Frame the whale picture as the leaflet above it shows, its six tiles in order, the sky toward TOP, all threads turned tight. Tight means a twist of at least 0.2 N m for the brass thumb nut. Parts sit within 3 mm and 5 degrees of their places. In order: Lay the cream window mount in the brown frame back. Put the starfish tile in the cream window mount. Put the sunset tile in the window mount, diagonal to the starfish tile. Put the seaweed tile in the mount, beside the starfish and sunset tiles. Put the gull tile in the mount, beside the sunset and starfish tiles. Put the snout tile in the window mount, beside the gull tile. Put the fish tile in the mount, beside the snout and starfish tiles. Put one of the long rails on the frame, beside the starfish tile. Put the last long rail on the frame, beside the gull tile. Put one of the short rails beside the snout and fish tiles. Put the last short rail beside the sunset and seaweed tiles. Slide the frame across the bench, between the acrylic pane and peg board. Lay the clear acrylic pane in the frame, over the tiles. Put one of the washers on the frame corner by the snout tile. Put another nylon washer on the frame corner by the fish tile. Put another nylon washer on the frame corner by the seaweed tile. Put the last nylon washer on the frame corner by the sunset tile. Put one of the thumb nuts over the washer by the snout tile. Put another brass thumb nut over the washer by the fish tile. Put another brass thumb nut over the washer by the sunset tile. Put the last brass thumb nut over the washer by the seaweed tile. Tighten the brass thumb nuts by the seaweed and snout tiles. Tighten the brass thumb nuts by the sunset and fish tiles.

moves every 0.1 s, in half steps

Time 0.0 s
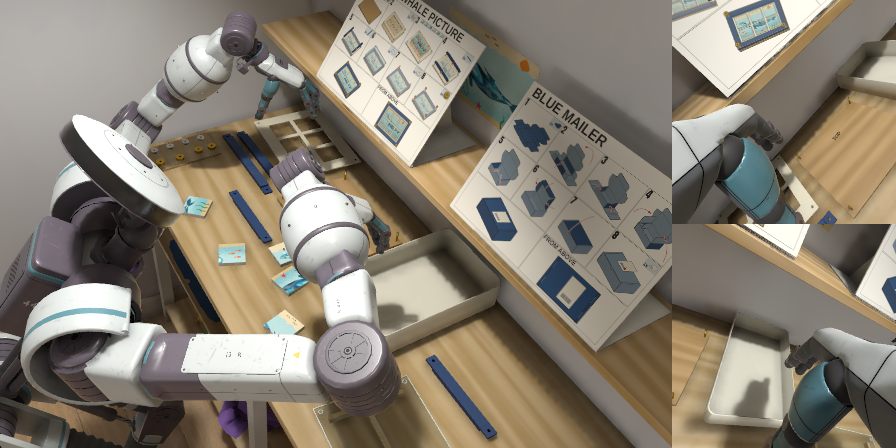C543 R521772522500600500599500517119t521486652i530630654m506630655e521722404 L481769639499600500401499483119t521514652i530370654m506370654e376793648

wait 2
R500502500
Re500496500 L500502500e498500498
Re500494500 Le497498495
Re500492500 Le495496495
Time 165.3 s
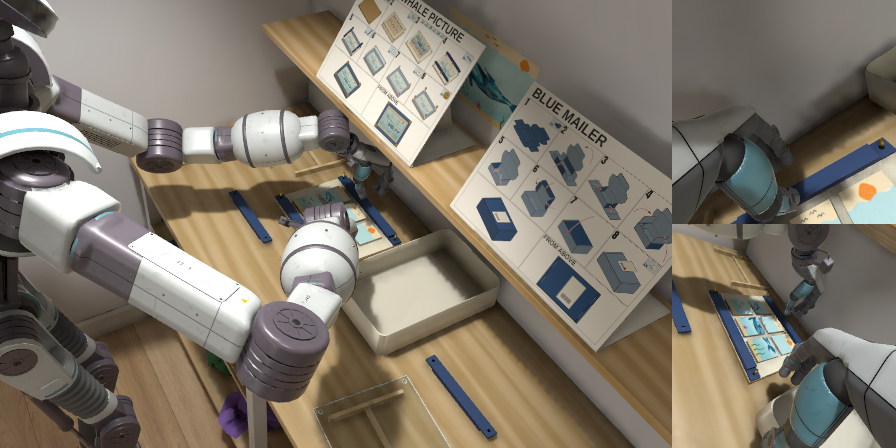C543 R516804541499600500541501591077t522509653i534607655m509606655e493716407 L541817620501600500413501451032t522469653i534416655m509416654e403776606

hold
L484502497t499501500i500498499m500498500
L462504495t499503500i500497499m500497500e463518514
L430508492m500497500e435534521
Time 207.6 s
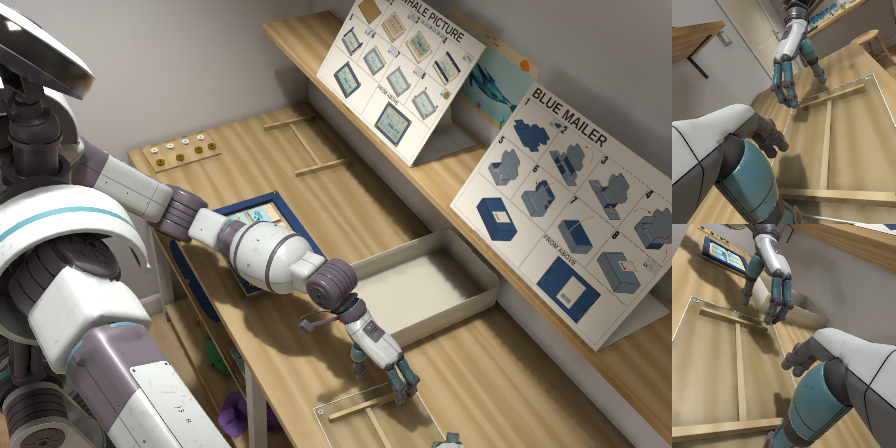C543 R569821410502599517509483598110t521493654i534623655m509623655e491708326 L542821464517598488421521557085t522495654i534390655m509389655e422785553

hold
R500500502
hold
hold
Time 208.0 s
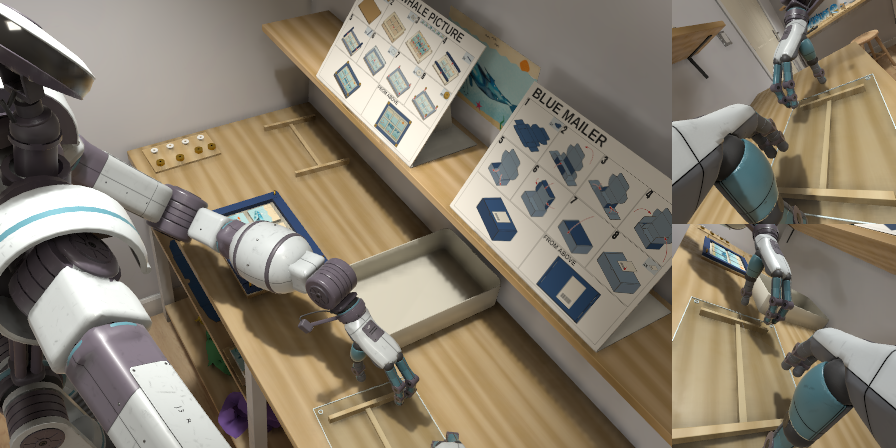C543 R569821410502599517509483598110t521493654i534623655m509623655e491708326 L542821464517598488421521557085t522495654i534390655m509389655e422785554

R500508500 L500510500
R500518498500498500500 L500520500
R500528498 L500528500
R502530498 L500530500
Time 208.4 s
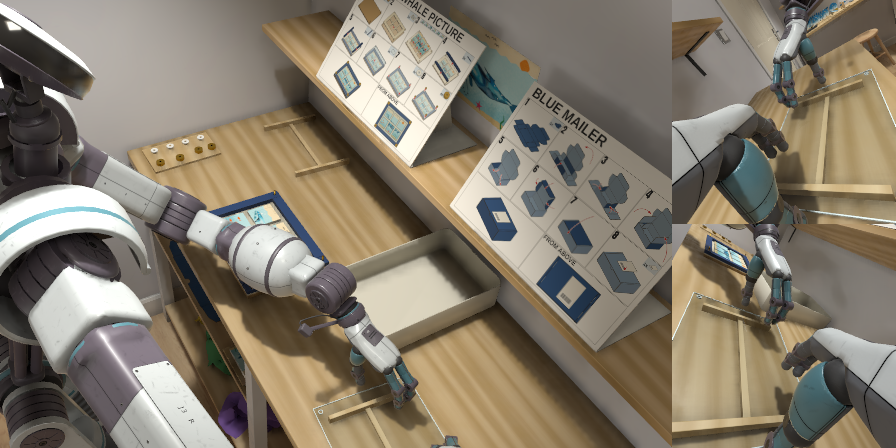C543 R569824410501598517509483598110t521493654i534623655m509623655e492710327 L542825464517598488420521557085t522495654i534390655m509389655e421786553

R500530500 L500530500
R500526502 L500526498
R499516504 L503514496
R497506506 L503508492
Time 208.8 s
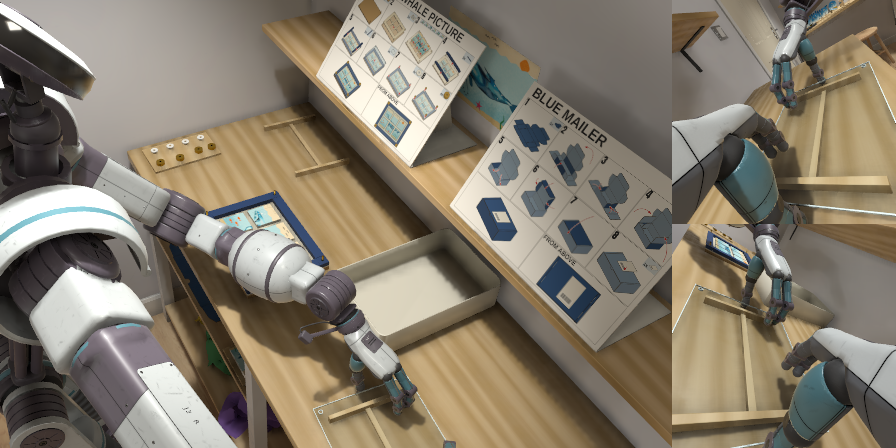C543 R569829410501598517509483598110t521493654i534623655m509623655e493713328 L542830464517598488421521557085t522495654i534390655m509389655e420787552

R495502505 L504502490
R495500507 L503502492
R497500508 L503500494
R497500506t501501500
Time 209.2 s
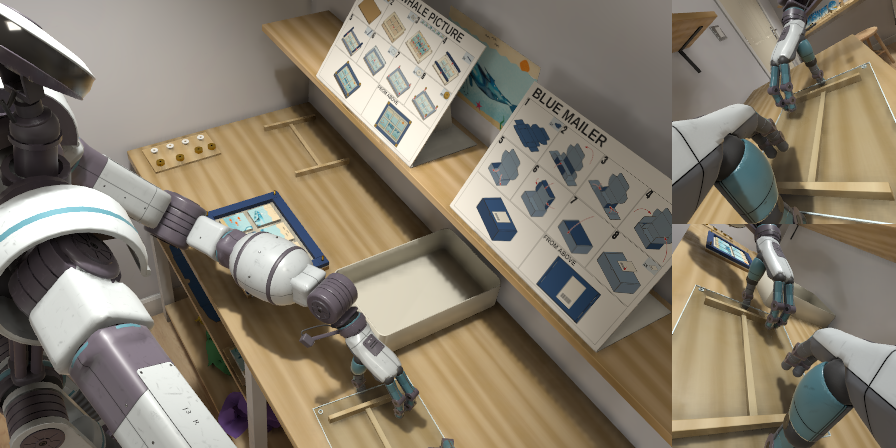C543 R568829412502599517508483598112t520490653i534623655m509623655e493713328 L543830462517598488421520557087t521497653i534390655m509389655e421787550

R497500504t502502500 L500498498
R500498502t502504500 L500496498t501497500
R500490502t503504500 L500490498
R500482502 L500484498t501496500
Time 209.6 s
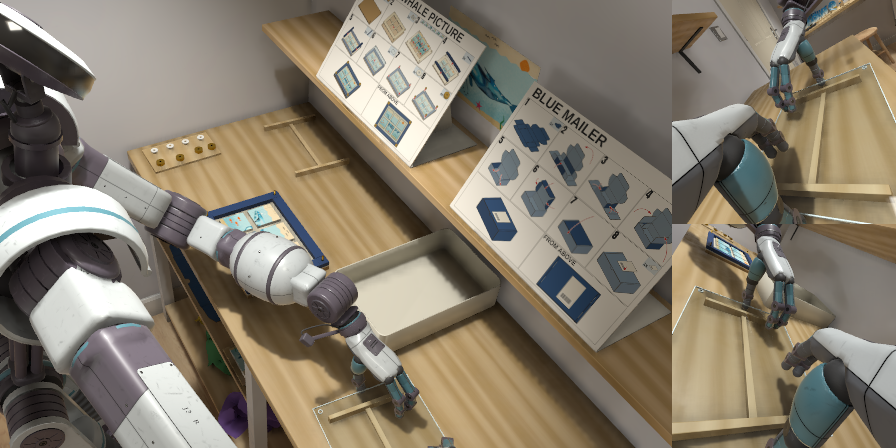C543 R568828412502599517508483598112t520491652i534623655m509623655e493713328 L543829462517598488421520557088t520498653i534390655m509389655e421787550

R500474502t503505501 L500476500t502495500
R498472502 L500470500
R498472502 L500470498t502495500
R500478502t503505502 L500478498t502494501
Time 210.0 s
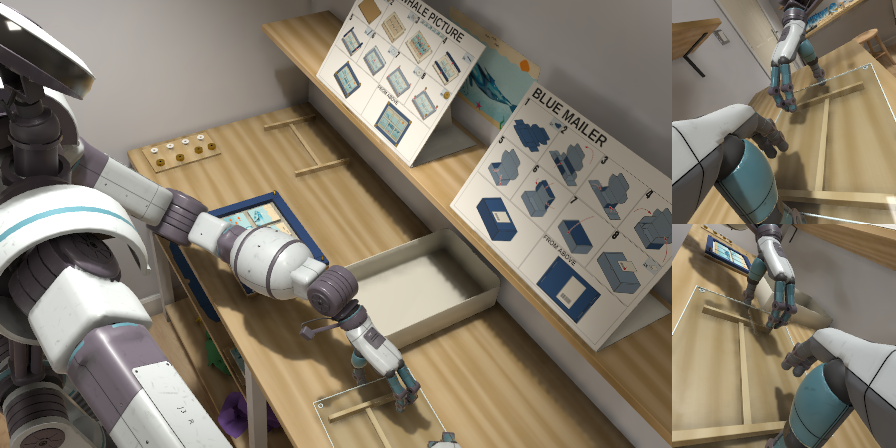C543 R568823412502599517508483598112t521491652i534623655m509623655e491710326 L543824462517598488421521557087t520497653i534390655m509389655e422786551

R502486502 L500488498t503494501
Rt503506502
hold
Rt503507502 Lt503494500
R499496504 L500496498t503493500
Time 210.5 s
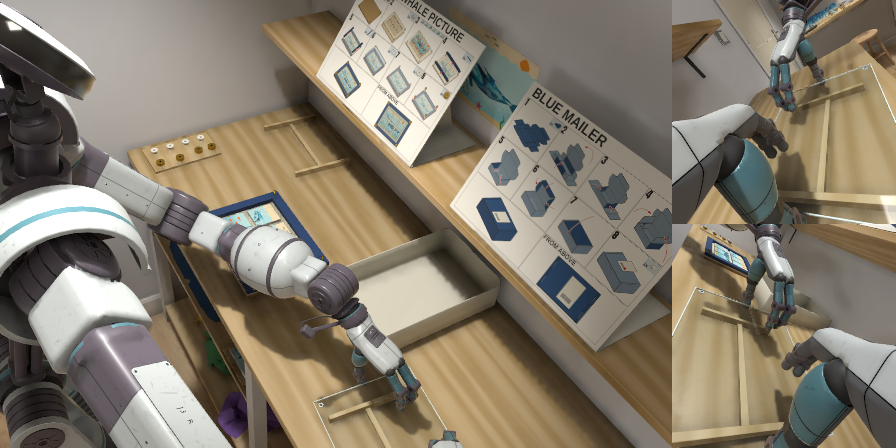C543 R568822412501599517508483598111t521492653i534623655m509623655e491709326 L543823462517598488421520557086t521496653i534390655m509389655e423785551

R497488504 L500488498
R497480506 L498478500
R494468513t503507502 L495466505
R490458523 L491458515t504493501
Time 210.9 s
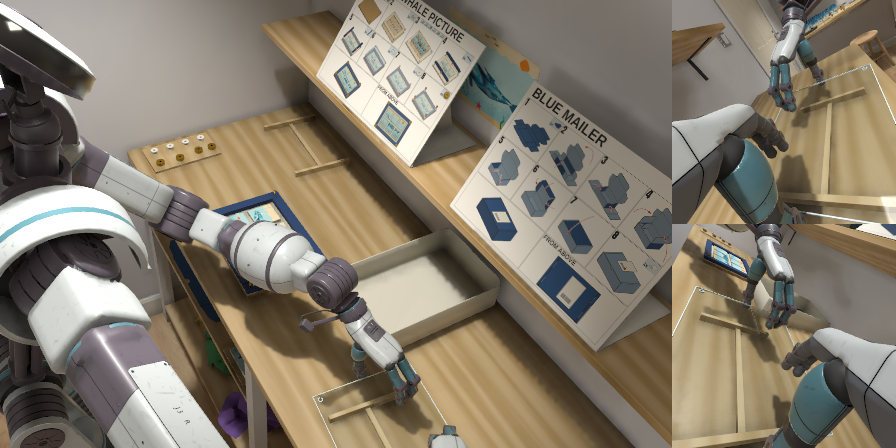C543 R567818413502599517508483598111t521492653i534623655m509623655e490707325 L542818463517598488421520557086t521495653i534390655m509389655e423785553

R484450534 L485450526498498500500
R478448545 L477448539498498502500
R469454560t502505501 L468454553
R463462573502498502500t501506501i499498500m500498500 L465462563
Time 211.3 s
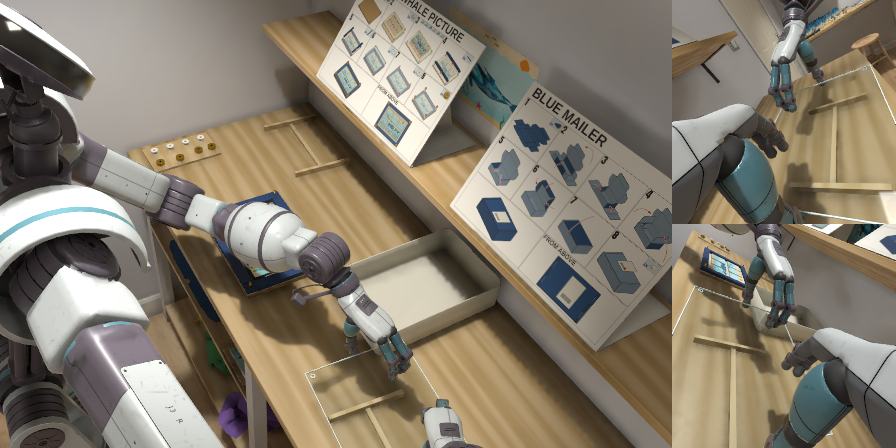C543 R562808422502599517508483598111t521492653i534623655m509623655e489704323 L537809473517598488420521557085t521495653i534390655m509389655e420782561

R460476580t501510502i499496501m500495500 L461474570500498502500
R459484584t501512503i500496501 L458484576t503493501
R456492588500500502500t502509502i500498500m500498500 L458492580500498502500
R456496590t503505501i500501500m500501500e525512523 L458496580e444484563
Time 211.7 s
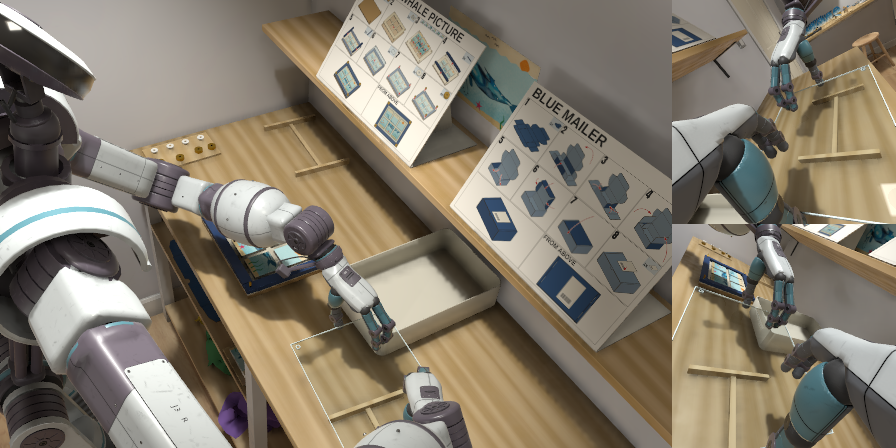C543 R554805439500599516507484598105t518494654i533619656m509619655e491706325 L528806490516598488420520556087t521496653i534390655m509389655e409780573

R456498590502498502500t503502501m500502500 L456498580500498502500t504491501
R456496590t503502501i500503500m500503500 L456498580
R455498586t504502501 L456498580498498502500t504492500
R454498587t504506502m500501500 L456498580498496502500t503493500
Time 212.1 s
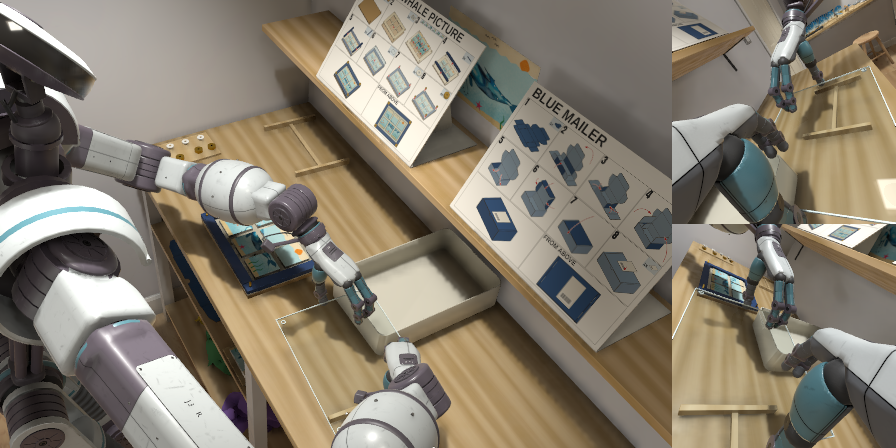C543 R545805457500599517506483598112t518490653i533622655m509622655e496709331 L519806507516598488419520555084t522493654i534390655m509389655e396777586

R454498587500500502500t504511502i500498500m500498500 L455498582
R454498589500498502500t503517503i500494500m500494500 L455498582500498502500
R456498590t503521504i500493501m500493500e537518545 L455498582
R456498590t503515503i500497501m500496500e537518547 L456500580500498502500t503493500
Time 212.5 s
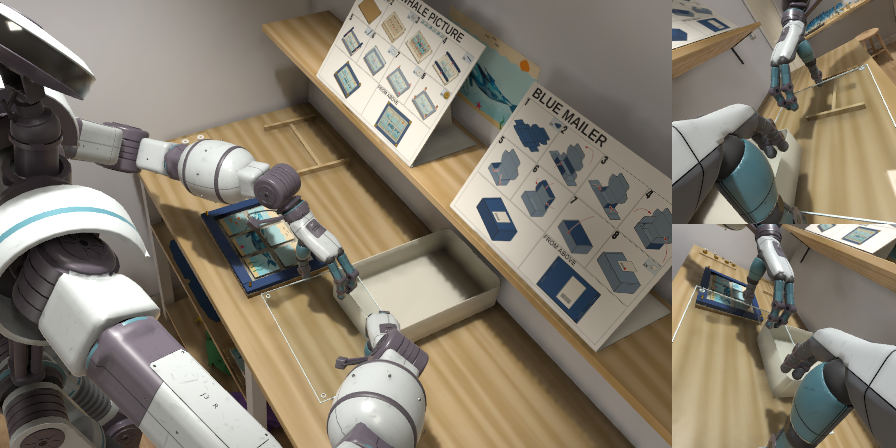C543 R537805474499599516505484599099t517497654i533616656m509616655e503714339 L509806525515598488418519554086t521496653i534390655m509389655e382771596

R454498587502500502500t504508502i500501500m500501500e536522551 L458498580
R452500587t505502501i500504499m500504500 L456498578497498504500
R454498589t505500500i500504499m500505500 L456498578
R456496590500500500500t505500500i500504499 L458498580500496502500
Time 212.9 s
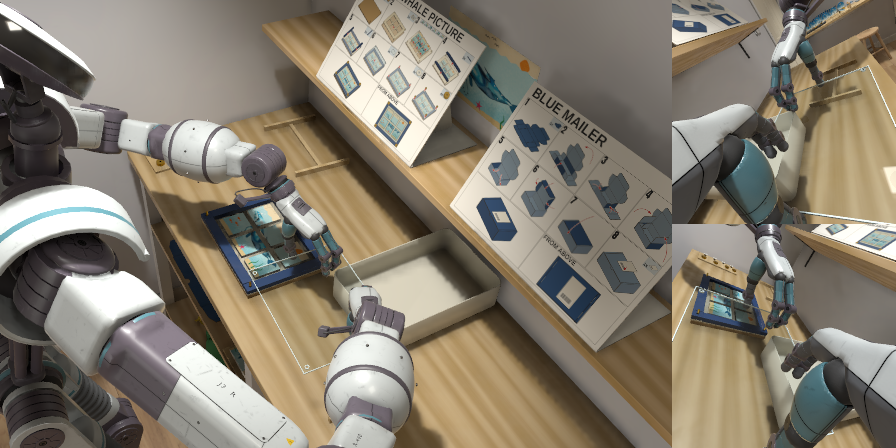C543 R527806492498599516504484599106t518493653i533620655m509620655e510719349 L500806542514598488417518553086t521495653i534390655m509389655e369763605

R456498588500498500500t504501501i500503500m500503500 L456500580t504491501
R454498587t503502501 L456498580
R454498587502500502500t503503501i500502500m500502500e527534568 L456498580
R454498587502500502500t503507502i500499500m499500500e526534572 L456500580498498502500
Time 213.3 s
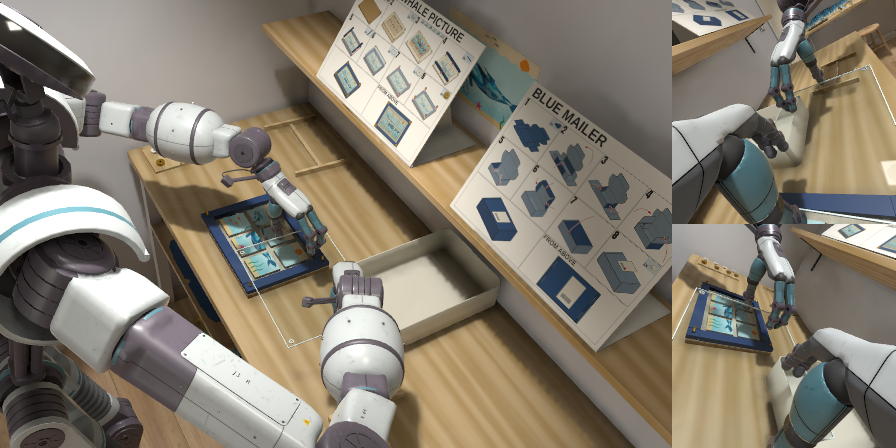C543 R518806510496599516503484599114t518489652i533622655m509622655e516727363 L490806559514598488417518552083t522493653i534390655m509389655e356755610

R456498588t503512503i500497500m500497500 L457500582t503494500
R456498588500500500500t503518504i500494501m500494500 L457500582500498502500
R456496588 L455498582500498502500t503495500
R454498587502498500500t504512502i500498500m500497500 L456498580500496502500
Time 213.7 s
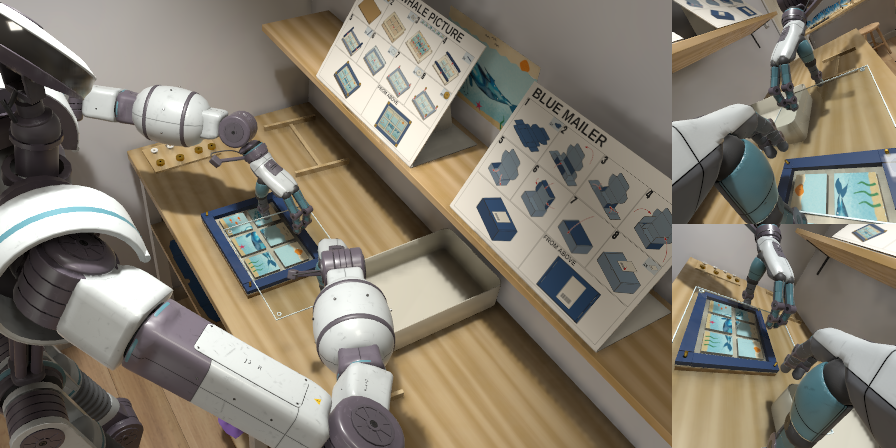C543 R510806527496599516502484599101t517496654i533617656m509617655e520735378 L481806577513598488416517551086t521496653i534390655m509389655e344747614

R454500587502498502500t504506501i500501499m500501500e512534585 L456500580e455458513
R456498590t504503501i500503499m500503500e509532587 L458498580
R456498590t504502501i500504500e505532588 L458500580500498502500
R455504586500500500500t504501501i500503500m500503500 L458504578t503491501
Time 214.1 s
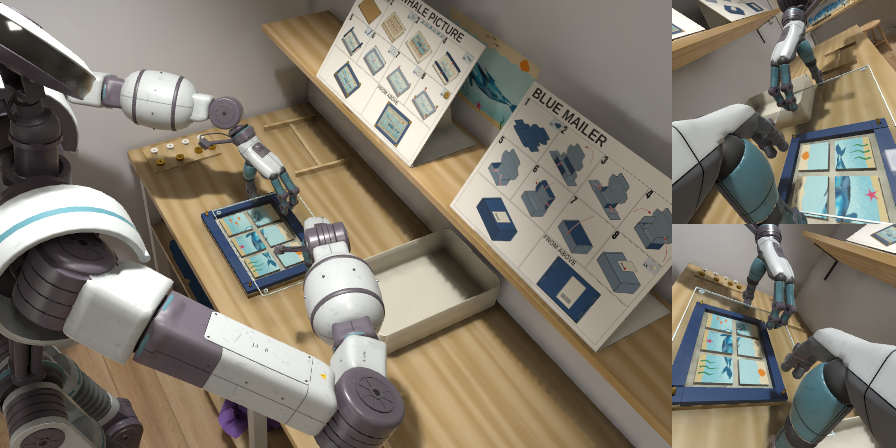C543 R501806545495599516501484599107t518492653i534621655m509619655e522741396 L472806594512599488415516551086t521495653i534390655m509389655e335739616

R455510582t504502501 L458510576500496502500
R460516578m500502500 L461518572
R466528569502500500500t503506502m500501500 L467530563
R472536558t503509502i500499500m500499500 L473538552
